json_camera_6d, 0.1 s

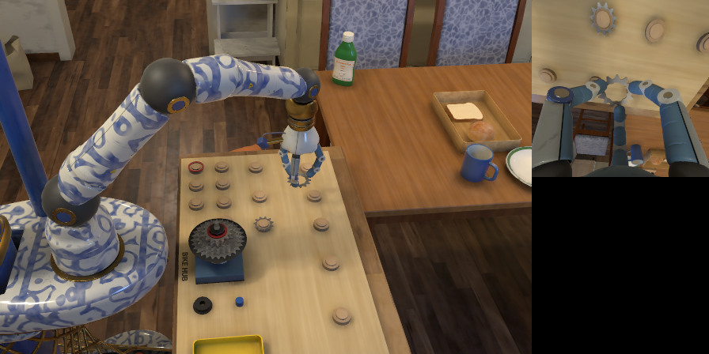R 78 -7 1307, 0 75 66, 24 -64 73, 38, tips 0 -30 146, 19 11 147, -27 14 146. Base. Camera 995, 1 -75 -66
{"arm": {"position": [0.078, -0.007, 1.307], "rotation": [-0.970, -0.163, 0.179, 0.242, -0.640, 0.730], "gripper": 0.038, "thumb": [0.000, -0.030, 0.146], "index": [0.019, 0.011, 0.147], "middle": [-0.027, 0.014, 0.146]}, "base": [0.000, 0.000, 0.000]}

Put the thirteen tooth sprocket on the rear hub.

{"arm": {"position": [0.040, -0.004, 1.264], "rotation": [-0.970, -0.169, 0.172, 0.241, -0.635, 0.733], "gripper": 0.024, "thumb": [0.000, -0.017, 0.142], "index": [0.000, 0.001, 0.137], "middle": [-0.009, 0.005, 0.139]}, "base": [0.000, 0.000, 0.000]}
